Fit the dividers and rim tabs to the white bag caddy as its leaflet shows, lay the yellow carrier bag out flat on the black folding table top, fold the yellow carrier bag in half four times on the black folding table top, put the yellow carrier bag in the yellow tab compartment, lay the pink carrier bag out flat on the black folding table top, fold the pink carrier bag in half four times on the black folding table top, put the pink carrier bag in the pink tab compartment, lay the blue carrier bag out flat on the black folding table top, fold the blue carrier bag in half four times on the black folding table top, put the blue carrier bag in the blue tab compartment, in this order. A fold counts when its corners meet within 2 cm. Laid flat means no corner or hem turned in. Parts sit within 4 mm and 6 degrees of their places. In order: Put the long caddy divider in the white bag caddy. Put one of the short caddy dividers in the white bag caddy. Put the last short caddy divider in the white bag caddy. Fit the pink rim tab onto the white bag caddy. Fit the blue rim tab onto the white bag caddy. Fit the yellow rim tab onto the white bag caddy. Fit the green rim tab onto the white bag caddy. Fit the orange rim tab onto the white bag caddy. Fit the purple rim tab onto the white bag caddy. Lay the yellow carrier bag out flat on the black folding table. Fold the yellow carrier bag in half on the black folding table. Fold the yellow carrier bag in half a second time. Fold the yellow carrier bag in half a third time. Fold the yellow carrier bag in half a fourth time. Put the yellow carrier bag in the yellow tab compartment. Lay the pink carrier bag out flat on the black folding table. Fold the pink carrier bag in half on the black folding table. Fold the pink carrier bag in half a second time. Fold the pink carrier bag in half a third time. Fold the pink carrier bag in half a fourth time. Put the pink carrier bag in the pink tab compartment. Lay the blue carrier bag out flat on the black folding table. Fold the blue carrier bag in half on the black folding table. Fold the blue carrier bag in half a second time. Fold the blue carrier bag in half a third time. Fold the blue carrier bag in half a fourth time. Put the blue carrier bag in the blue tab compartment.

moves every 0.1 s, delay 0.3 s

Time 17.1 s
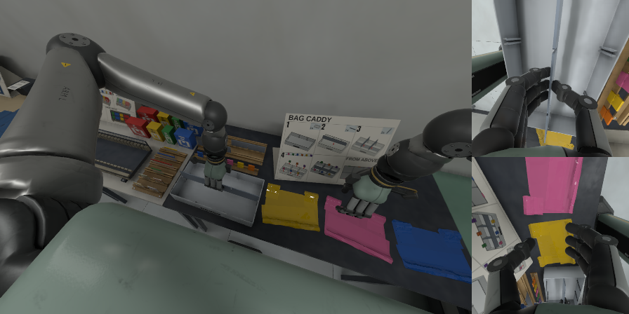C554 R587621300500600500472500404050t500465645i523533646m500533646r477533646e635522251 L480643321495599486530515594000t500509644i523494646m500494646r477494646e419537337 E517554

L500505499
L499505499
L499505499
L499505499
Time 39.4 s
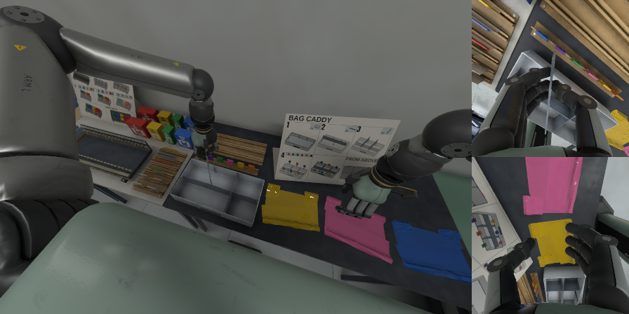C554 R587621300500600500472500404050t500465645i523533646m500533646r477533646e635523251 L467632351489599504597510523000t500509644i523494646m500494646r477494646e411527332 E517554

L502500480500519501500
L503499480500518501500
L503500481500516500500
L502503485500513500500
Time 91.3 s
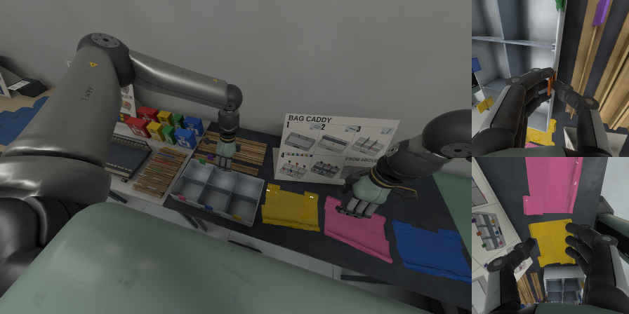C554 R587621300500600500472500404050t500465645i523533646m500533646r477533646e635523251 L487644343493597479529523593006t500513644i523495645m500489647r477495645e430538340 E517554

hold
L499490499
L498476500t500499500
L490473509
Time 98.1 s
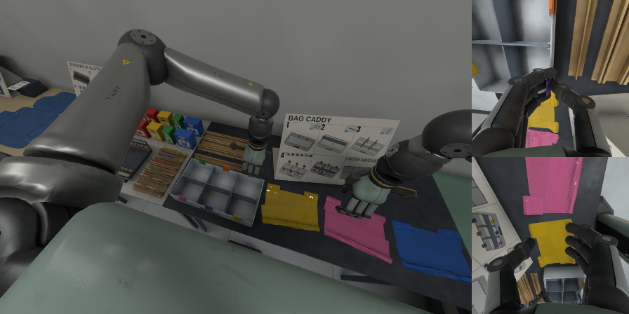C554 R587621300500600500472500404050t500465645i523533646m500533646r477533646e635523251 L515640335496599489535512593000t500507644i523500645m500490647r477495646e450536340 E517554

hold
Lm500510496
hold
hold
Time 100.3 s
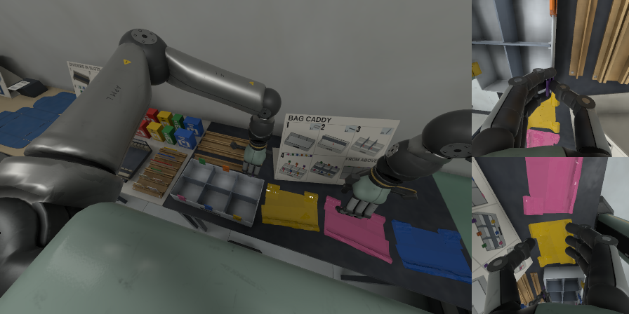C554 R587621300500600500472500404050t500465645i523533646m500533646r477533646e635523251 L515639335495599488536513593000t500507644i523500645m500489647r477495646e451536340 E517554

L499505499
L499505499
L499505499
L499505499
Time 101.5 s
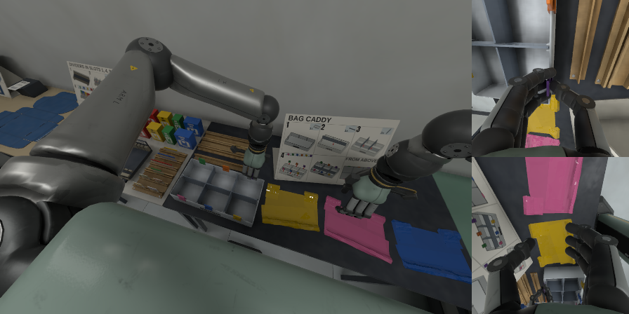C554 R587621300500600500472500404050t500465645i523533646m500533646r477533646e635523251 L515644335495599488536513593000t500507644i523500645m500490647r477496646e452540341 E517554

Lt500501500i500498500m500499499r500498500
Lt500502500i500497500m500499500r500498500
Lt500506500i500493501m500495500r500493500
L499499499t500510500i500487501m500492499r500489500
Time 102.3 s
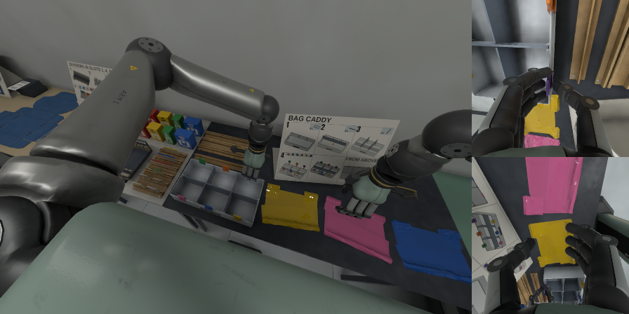C554 R587621300500600500472500404050t500465645i523533646m500533646r477533646e635523251 L515644335495599488536513593014t500514644i523491646m500483647r477487646e452540341 E517554

Lt500503500m500501500
hold
L499491499r500499500
L499477499
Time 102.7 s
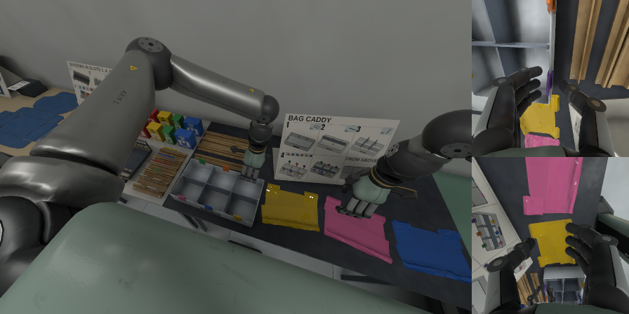C554 R587621300500600500472500404050t500465645i523533646m500533646r477533646e635523251 L515644335495599488536513593030t500523645i523478647m500476647r477478647e452539341 E517554

L499467491502499499500
L499464477504497498500e493475496
L499466468506496498500e498467493
L499471465506495498500e503471492
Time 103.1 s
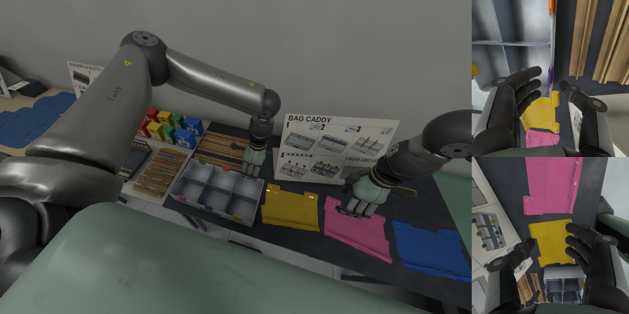C554 R587621300500600500472500404050t500465645i523533646m500533646r477533646e635523251 L515640335495599488536513593030t500524645i523477647m500477647r477477647e451537340 E517554

L499479470505496498500
L499486478504497499500
L499492488502498499500
hold
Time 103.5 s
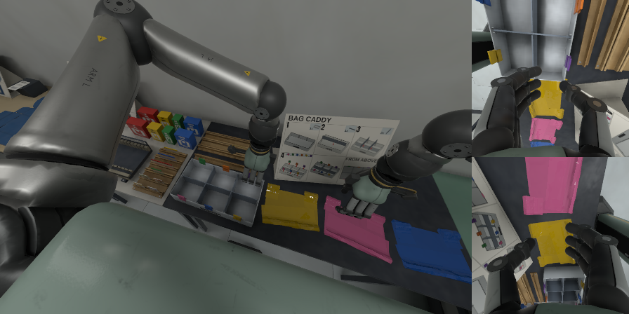C554 R587621300500600500472500404050t500465645i523533646m500533646r477533646e635523251 L515624322499600498530503595030t500524645i523477647m500477647r477477647e449524338 E517554

hold
L499499499
hold
R496502501502500499500t500504500i500496500m500496500r500496500
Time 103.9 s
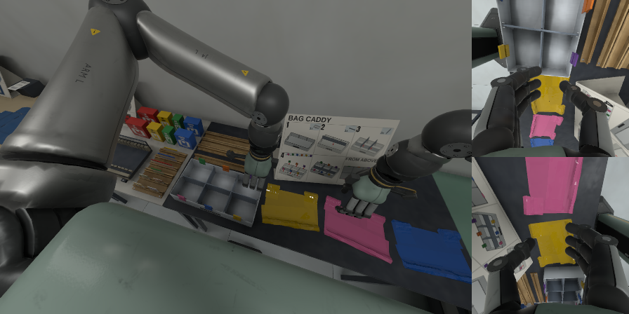C554 R587621300500600500472500404050t500465645i523533646m500533646r477533646e635523251 L515622317500600501527499596030t500524645i523477647m500477647r477477647e450522337 E517554

R491506506505500498500t500507500i500493500m500493500r500493500
R484512511508500497500t500510500i500490500m500490500r500490500
R478518516512500496500t500512500i500489500m500489500r500489500
R473523519515499496500t500512500i500488500m500488500r500488500
R471525521517499495500t500512500i500488500m500488500r500488500
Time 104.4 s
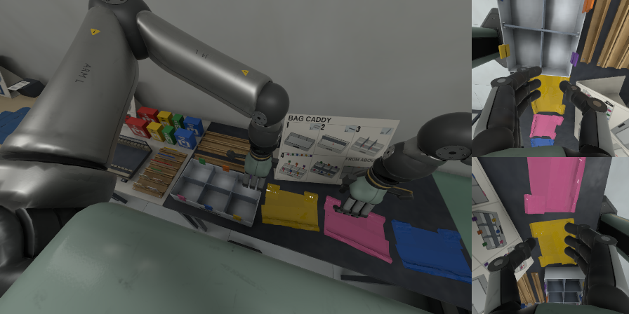C554 R586622300501600502472502404047t500467645i523531646m500531646r477531646e634523253 L515622317500600500527500596030t500524645i523477647m500477647r477477647e450522337 E517554

R471525521518500495500t500502500i500499500m500499500r500499500e475515546
R470526522518500495500t500509497i500496499m500496499r500496499e472526548
R471525522517500495500t500502500i500498500m500498500r500498500e469537547
R472526521517500495500t500505500i500495500m500495500r500495500e462537547
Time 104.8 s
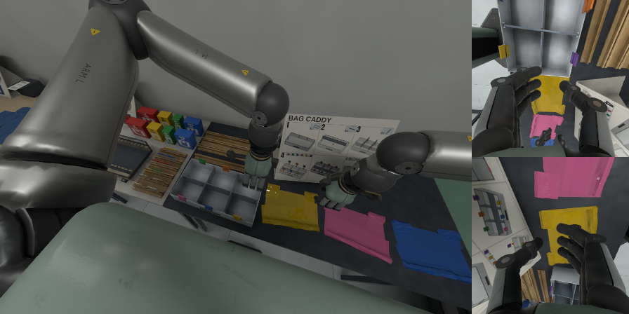C554 R575633310507597524474525407019t500480645i523517647m500517647r477517647e628527267 L515622317500600500528500596030t500524645i523477647m500477647r477477647e450522337 E517554

R478524521514499496500
R487522522510499497500t500509497i500496499m500496499r500496499
R498518522t500501500i500499500m500499500r500499500
R505516521502500499500t500504498i500498499m500498499r500498499
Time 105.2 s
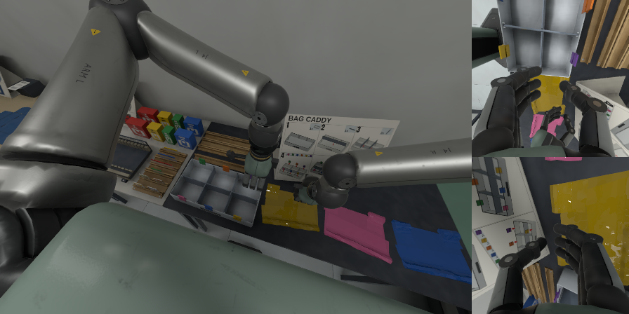C554 R563644320514587547476549416011t500485644i523514646m500514646r477514646e614540288 L515622317500600500527500596030t500524645i523477647m500477647r477477647e450522337 E517554

R506511518501500500500t500508496i500495498m500495498r500495498
R504506513t500501500i500499500m500499500r500499500
R503502510t500504499i500498500m500498500r500498500e508507492
R503501510t500505498i500497499m500497499r500497499e510510492
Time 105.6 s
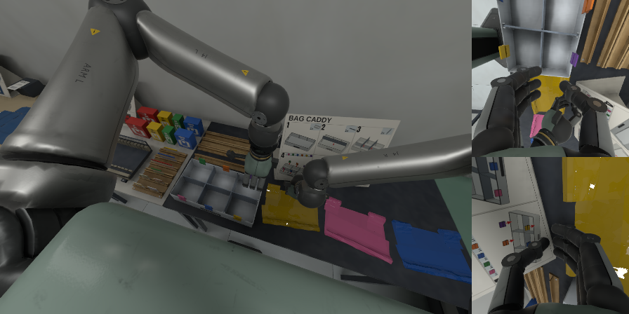C554 R560653330516582555478557421004t500489644i523511646m500511646r477511646e609548292 L515622317500600500528500596030t500524645i523477647m500477647r477477647e450521337 E517554

R503500509t500495503i500502501m500502501r500502501e506506494
R502500509t500494503m500502501
R502499509
R502499510t500494502
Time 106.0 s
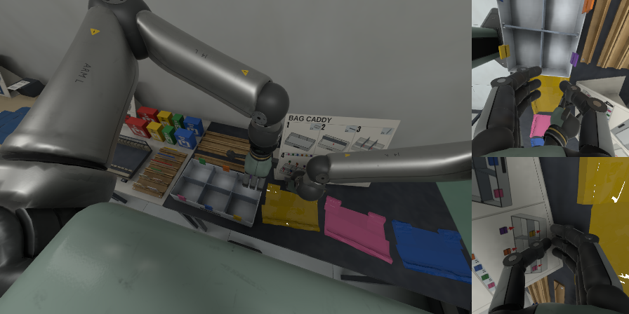C554 R562655335516582555478557421000t500493642i523508645m500509646r477508645e613551289 L515621317500600500528500596030t500524645i523477647m500477647r477477647e450521337 E517554

R503499510
R503499509t500496501
R503499509t500497501
R502499509
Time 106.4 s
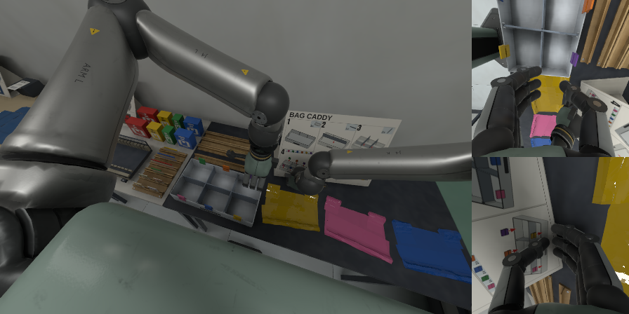C554 R563655340515582555478557421004t500489644i523510646m500510647r477510646e613551289 L515621317500600500528500596030t500524645i523477647m500477647r477477647e450521337 E517554

R503499510
R502499510
R502499509
R502499509
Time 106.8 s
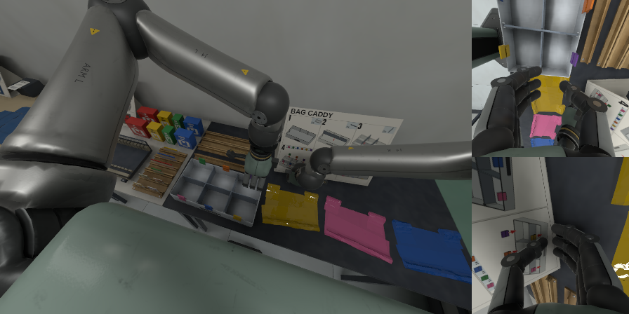C554 R564655344515582555478557421006t500487645i523511646m500510647r477511646e613551289 L515621317500600500527500596030t500524645i523477647m500477647r477477647e450521337 E517554

R502499507
Rt500500501
hold
hold
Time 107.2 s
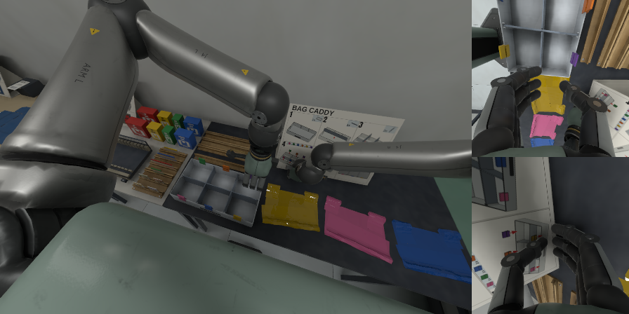C554 R566655349515582555478557421007t500486645i523511646m500510647r477511646e613551289 L515621317500600500528500596030t500524645i523477647m500477647r477477647e450521337 E517554

hold
Rt500500499
hold
R499500499
hold
Rt500501500
hold
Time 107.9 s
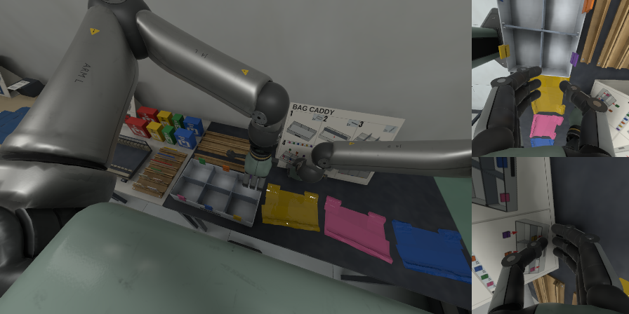C554 R566655350515582555478557421006t500487645i523511646m500510647r477511646e613551289 L515621317500600500528500596030t500524645i523477647m500477647r477477647e450521337 E517554

hold
R497494491t500498500i500503500m500503500r500503500 L492500505501500500500t500502500i500498500m500498500r500498500
R495489482t500496500i500504500m500505500r500504500 L483500512502500500500t500506500i500494500m500495500r500495500
R494483474i500504500m500504500r500504500e503490498 L472501519504500499500t500509500i500491500m500491500r500491500
R497479467499500500500e506486494 L463502525505500498500t500511500i500489500m500489500r500489500
R509477465496500501500e517482484 L458502529506500498500t500512500i500488500m500488500r500488500
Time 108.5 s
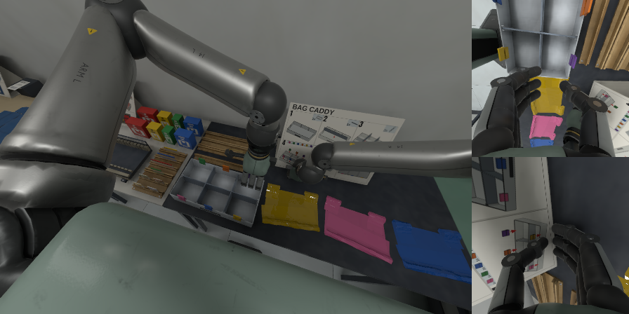C554 R565653347515582555478557421007t500487645i523512646m500512647r477512646e613550288 L513622319500600501528499596031t500525645i523476647m500476647r477476647e448521337 E517554

R521479467492501502500 L457502530506500498500t500513500i500488500m500488500r500488500
R530481467490501502500 L458502531506500498500t500513500i500488500m500488500r500488500
R533481468490500503500 L458502531506500499500m500492500e451505488
R534481469491500503500 L460501528506500499500e456506486
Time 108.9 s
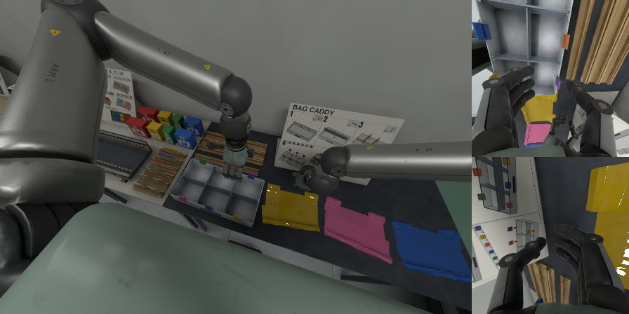C554 R568645333514584552477554419013t500484645i523515646m500515647r477515646e618545284 L498623330503600509528491596054t500536645i523464647m500464647r477464647e432522336 E517554

R532482469491501503500 L466501524505500499500e462507486
R528484473491501502500 L475501517504500499500t500501500e474506489
R524486478493500502500 L485500511
R518490484495500501500 L493500505
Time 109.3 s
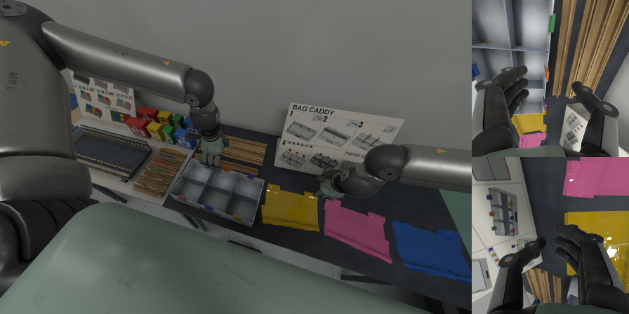C554 R582637320511591540475541412014t500484645i523515647m500515647r477515647e632538266 L479624344505598517527483595074t500546645i523455647m500455647r477455647e410525331 E517554

R513494489496500501500 L498500501501500500500
R506497494
hold
hold
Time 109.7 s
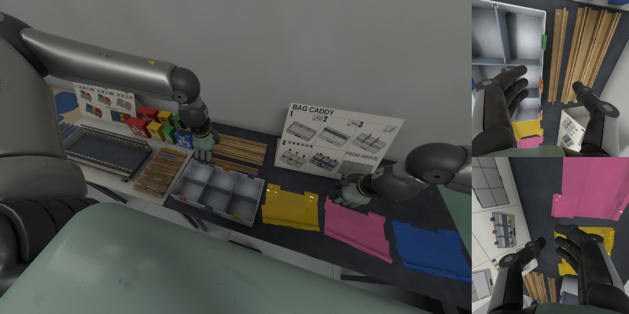C554 R591632312509594532474533409014t500484645i523515647m500515647r477515647e639536249 L474624348506598519527480594074t500547645i523455647m500455647r477455647e401526327 E517554

hold
hold
B495496500
B485490500
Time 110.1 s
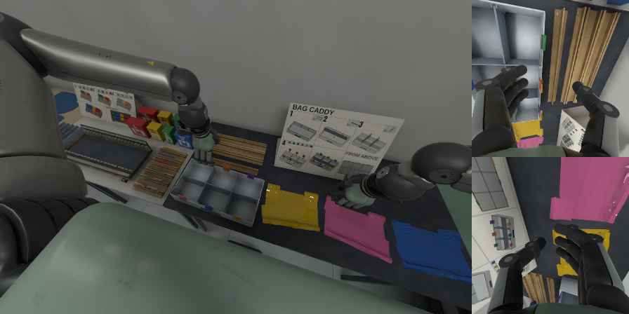C554 R593632310508595530474531409014t500484645i523515647m500515647r477515647e640536247 L473624348506598520527479594074t500547645i523455647m500455647r477455647e401527327 E517554

B475483501
B466477501
B458471500
B452467500
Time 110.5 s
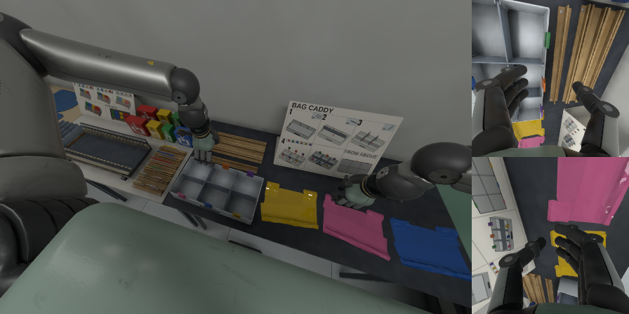C554 R593632309509595529474530408014t500484645i523515647m500515647r477515647e641535245 L474625347506598519527480594074t500547645i523455647m500455647r477455647e402526325 E517554

B448465501
B448464501
B449465501
B451466501
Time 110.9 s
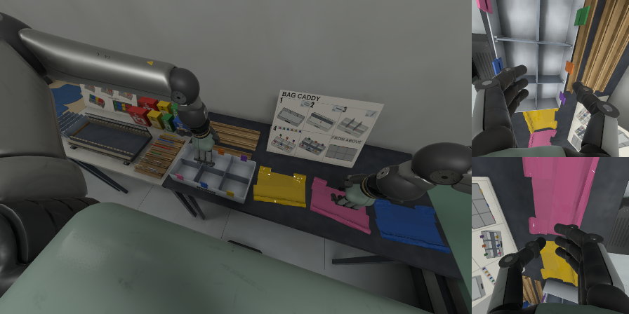C554 R593632310509595530474531409014t500484645i523515647m500515647r477515647e639536250 L473624348506598520527479594074t500547645i523455647m500455647r477455647e400526330 E517554

B457471501
B463475500
B471481500
B481487500
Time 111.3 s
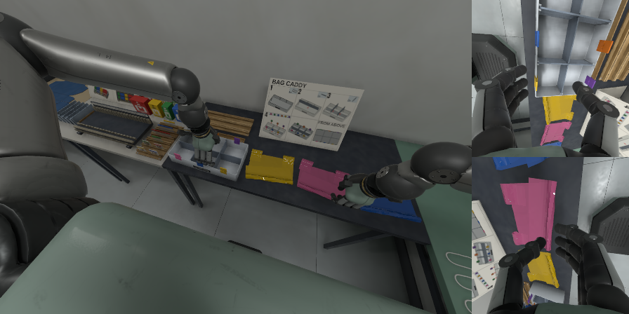C554 R592632311508595530474531409014t500484645i523515647m500515647r477515647e639536251 L473624349506598520527479594074t500547645i523455647m500455647r477455647e400527330 E517554

B492494500
hold
hold
hold
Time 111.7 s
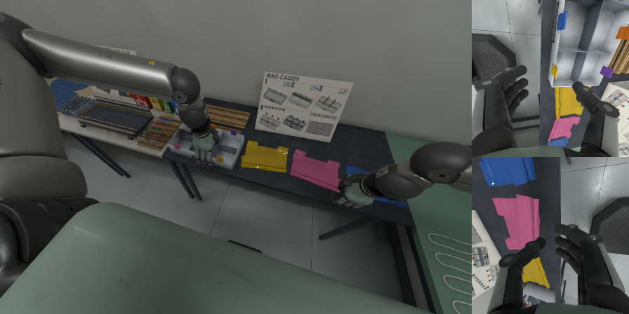C554 R592632311508595530474531409014t500484645i523515647m500515647r477515647e639536249 L473624349506598520527479594074t500547645i523455647m500455647r477454647e401527329 E517554

hold
hold
hold
R500499500
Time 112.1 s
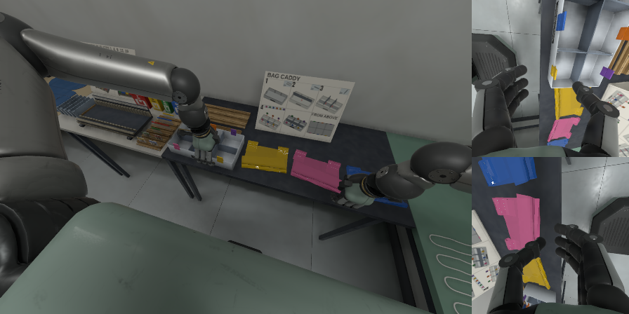C554 R593632310508595529474531409014t500484645i523515647m500515647r477515647e640536246 L474625348506598520527480594074t500547645i523455647m500455647r477454647e402526326 E517554

hold
hold
hold
E487495
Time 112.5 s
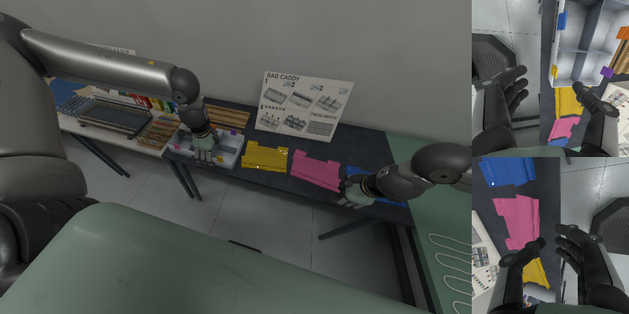C554 R593632310508595530474531409014t500484645i523515647m500515647r477515647e640536247 L473624348506598520527479594074t500547645i523455647m500455647r477454647e401526327 E517554

E463487
E440480
E434478
E450484
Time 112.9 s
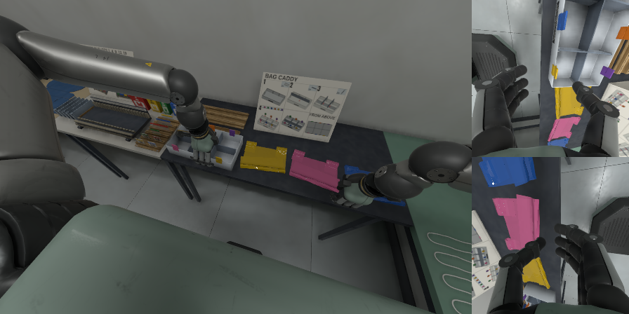C553 R591632313508595530476531408014t500484645i523515647m500515647r477515647e640536251 L470624347505598520525479595074t500547645i523455647m500455647r477454647e399527324 E516554

hold
hold
hold
hold
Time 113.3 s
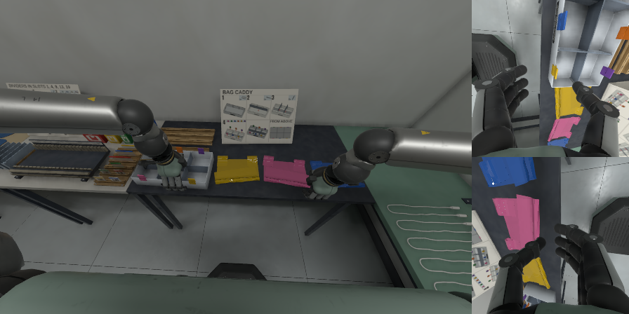C548 R569633331500595531499531405014t500484645i523515647m500515647r477515647e631537283 L444626335500598521501479598074t500547645i523455647m500455647r477454647e380528295 E501549

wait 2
R493501503 L502500498
R485502509501500500500 L504501497501500499500
R476504516501499500500 L505502496
R468506521502498500500 L506503495501500499500
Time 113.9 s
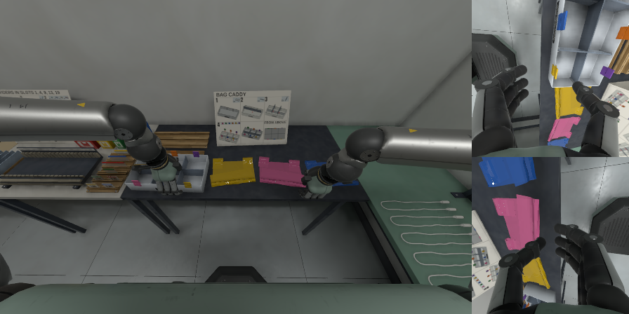C548 R566633333499595531502531405014t500484645i523515647m500515647r477515647e630537286 L441626334500598521499479598074t500547645i523455647m500455647r477454647e378528292 E500549

R462507525 L508504494502501498500
R459508526502499500500e459499538 L509504494502501498500
R457507528503499500500 L511504493502500498500
R458507528503498500500 L512505492502500498500
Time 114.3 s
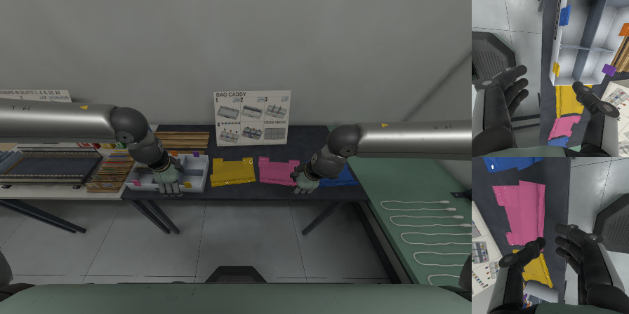C548 R556635340499595533503533405014t500484645i523515647m500515647r477515647e621537297 L444627333501598522498478598074t500547645i523455647m500455647r477454647e379529293 E500549

R458508528 L514506491502501498500
R459508528503499501500 L515506490503501498500
R458507528503499500500 L515506490503501497500
R459507527503498500500e458507517 L515506490503501497500
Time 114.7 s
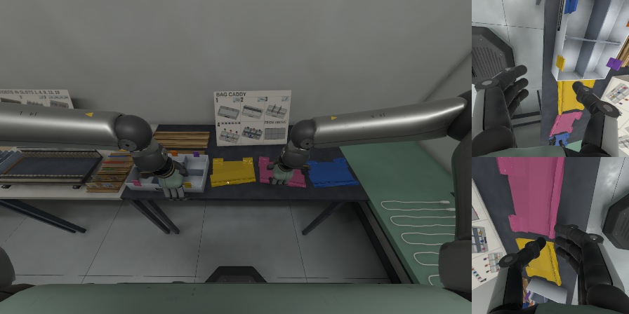C548 R540638350499594535504535406014t500484645i523515647m500515647r477515647e603537312 L448629331504597525498475597074t500547645i523455647m500455647r477454647e381530295 E500549

R459507527e458508514 L514506491502501498500
R458508528503498500500e456511512 L515506491502501498500
R459508528503498500500e456512509 L513505492502500498500
R461509527503499501500 L511504493502500498500
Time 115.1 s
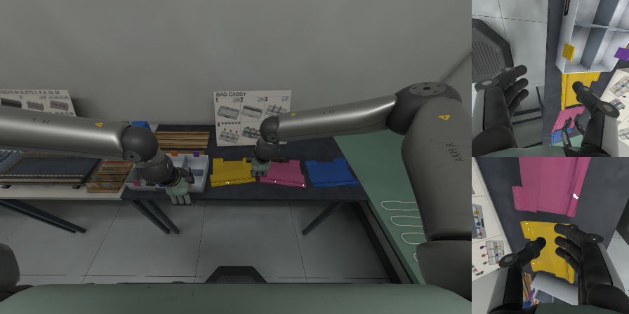C548 R519643364498593538507538408014t500484645i523515647m500515647r477515647e584541321 L455632326508595529499471596074t500547645i523455647m500455647r477454647e383533298 E500549

R468514527 L510504493502501498500
R476521525502499500500 L510503494502501498500
R488524519 L508503495
R497523512 L507502496501500499500
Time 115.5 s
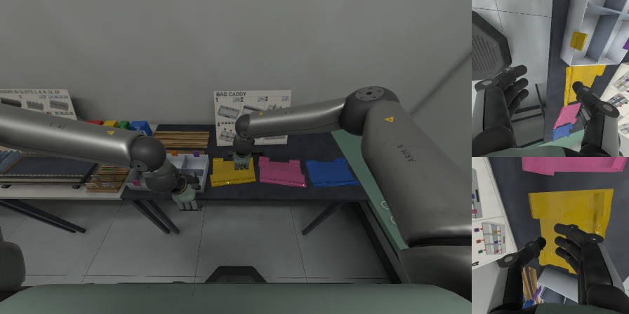C548 R500647376496591541508541409014t500484645i523515647m500515647r477515647e565546325 L461634324511594532498468595074t500547645i523455647m500455647r477454647e387534302 E500549

R503518506 L506501496e505499504
R502513501 L505500496
R501505499
R501502498 L501500499
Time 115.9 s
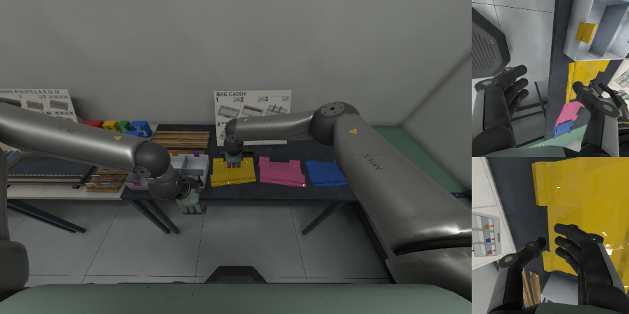C548 R493655385496591542509542410014t500484645i523515647m500515647r477515647e554554325 L464636322513593533499467594074t500547645i523455647m500455647r477454647e389536304 E500549

hold
hold
Rr500502501
Rm500502501
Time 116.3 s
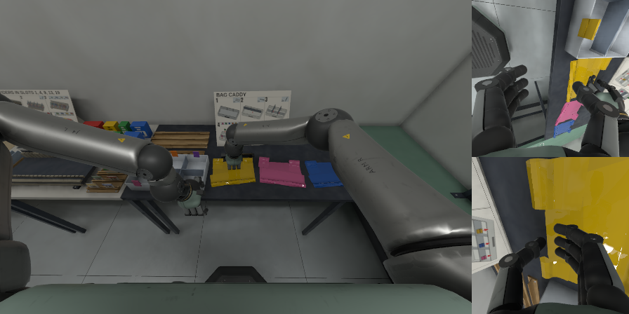C548 R493661386496591542509542410013t500484645i523514646m500514646r477514646e553557325 L465637321513593534498466594074t500547645i523455647m500455647r477454647e390536305 E500549

hold
Ri500501501 L502499499
hold
Ri500501500m500502501r500503501
Ri500501500
hold
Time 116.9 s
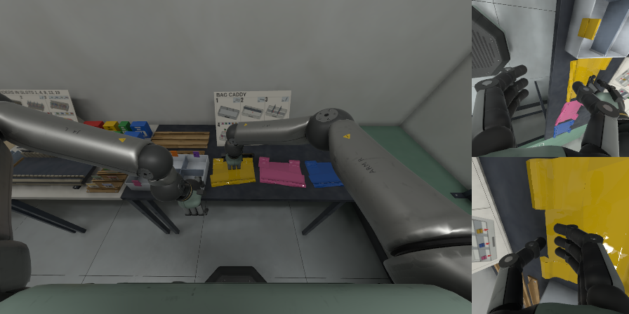C548 R493661386496591542509542410013t500484645i523515646m500514646r477514646e553557325 L465637321513593534498466594074t500547645i523455647m500455647r477454647e391536305 E500549

Rm500503501
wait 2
R502501491
R503501481500501500500r500503502
R505500473500502500500
R505501469500503500500
R505501467500503500500m500503501r500504501
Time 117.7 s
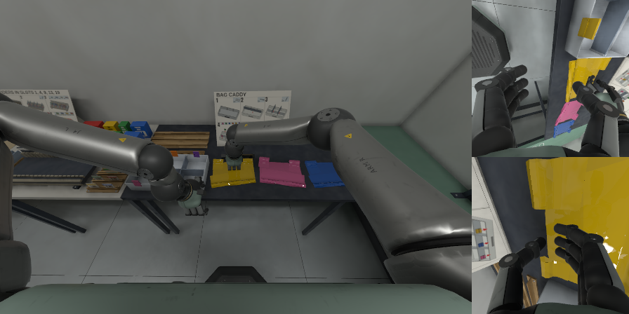C548 R494661384496590542509543410013t500484645i523515646m500514646r477514646e554557325 L466637321513593534498466594074t500547645i523455647m500455647r477454647e391536305 E500549

R505501467499503500500
R505501467499503500500r500505501 L501499500
R505501467500503499500
R504501467
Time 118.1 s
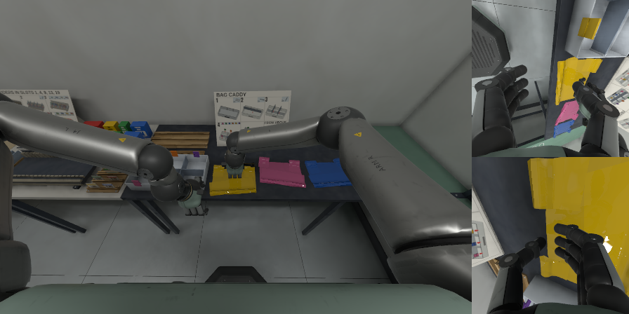C548 R495660371497590543505543410013t500484645i523515646m500515647r477514647e559556325 L466637321513593534498466594074t500547645i523455647m500455647r477454647e391536305 E500549

R503501466
R502501467499501500500
R502501468m500504501
R502501471
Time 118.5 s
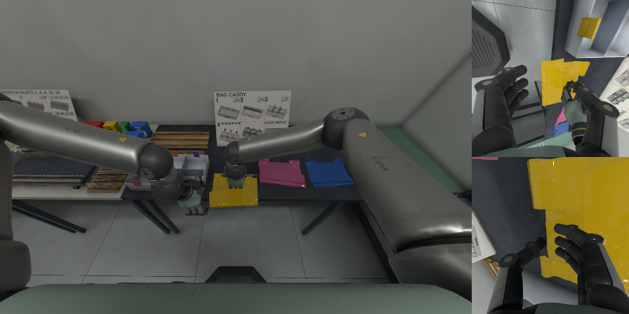C548 R497660358499590543502543410013t500484645i523515646m500515646r477514646e561557325 L466637321513593534498466594074t500547645i523455647m500455647r477454647e391536305 E500549

R501501475
R501501484r500505501
hold
R501501498
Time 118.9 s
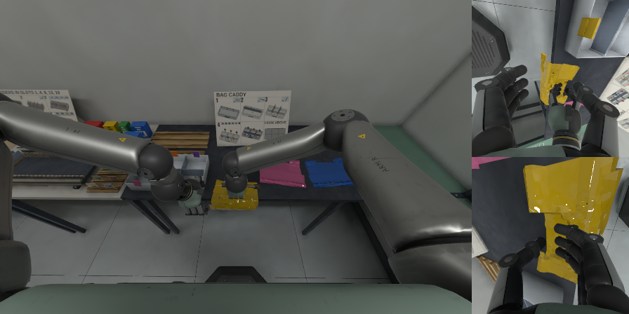C548 R498661346499591542501542409014t500484645i523515646m500515646r477515646e561558325 L466637322513593534498466594074t500547645i523455647m500455647r477454647e391536305 E500549

Rr500505502
hold
hold
hold
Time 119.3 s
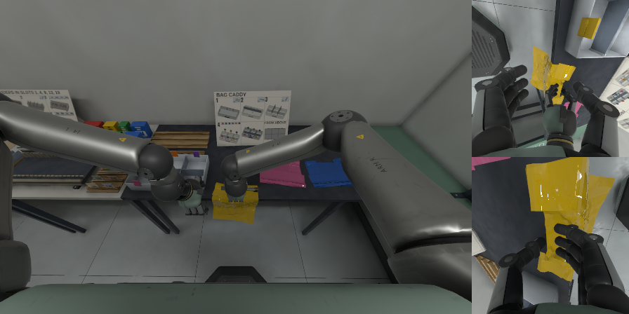C548 R498661343499591542501542409014t500484645i523515646m500515646r477515646e561559325 L466637322513593534498466594074t500547645i523455647m500455647r477454647e391536305 E500549

Rm500503502
hold
R501501500
R501501505
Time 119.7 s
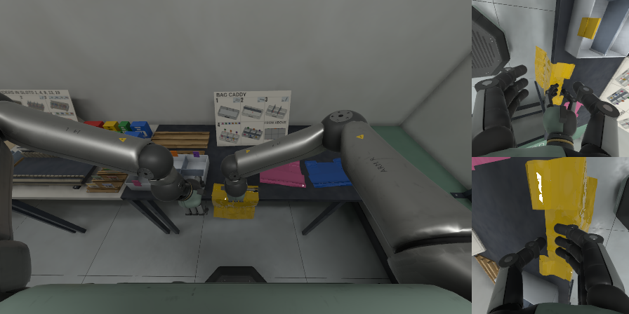C548 R498661343499591542501542409014t500484645i523515646m500515646r477515646e561559325 L466637322513593534498466594074t500547645i523455647m500455647r477454647e391536305 E500549

R501500510m500504501
R502501513r500504502
R502501514
R502501514
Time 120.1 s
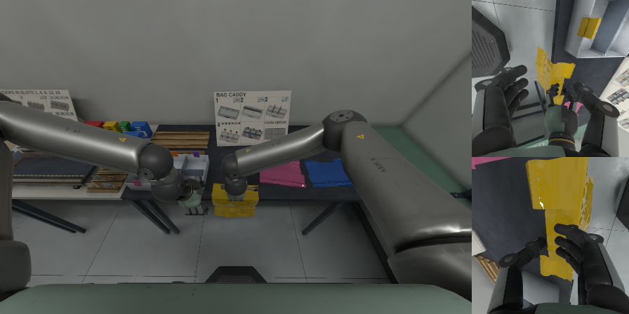C548 R497660344499591542501542409014t500484645i523515646m500515647r477516647e561558325 L466637322513593534498466594074t500547645i523455647m500455647r477454647e391536306 E500549

R502500513
R502500513m500502501r500503501
R502500513
R502500513
